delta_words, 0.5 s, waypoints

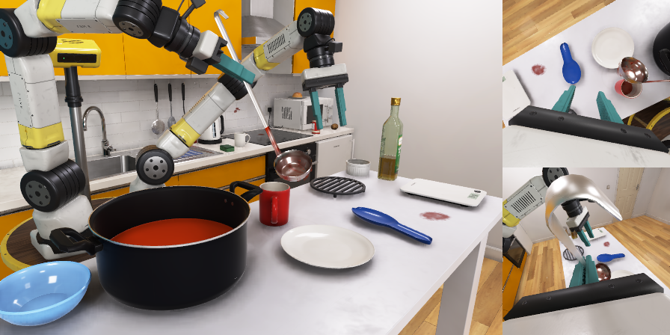R -9 21 844, 77 46 44, 54 -10 -84, 2. L 208 138 948, 16 95 -26, -99 15 -8, 50. Camera 1408, 0 26 96, 100 -1 0

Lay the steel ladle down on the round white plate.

R right 47 down 13 away 20 tipnear 23 ccw 2 tipleft 7 close 2 L right 83 down 9 away 112 tipnear 9 ccw 2 tipright 4
